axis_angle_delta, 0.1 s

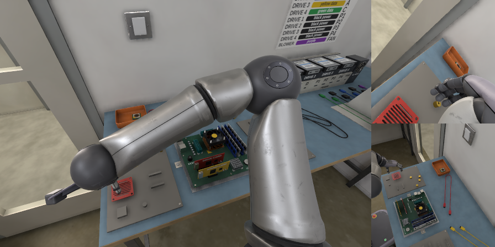R 420 -3 75, 0 0 -100, 98 -20 0, 70, tips 13 -2 104, 17 80 105, 3 80 105, -10 80 102. Base. Head -30 42. Camera 123 -42 476, 64 -37 -67, -50 -87 0

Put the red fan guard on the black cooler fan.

position: 0.0 1.4 -2.3; rotation: 0.48 0.11 -0.87 0.1; gripper: 7.0; thumb: 0.0 0.0 0.0; index: 0.0 0.1 0.0; middle: 0.0 0.0 0.0; ring: 0.0 0.0 0.0
base: 0.0 0.0 0.0
head: -0.1 0.0
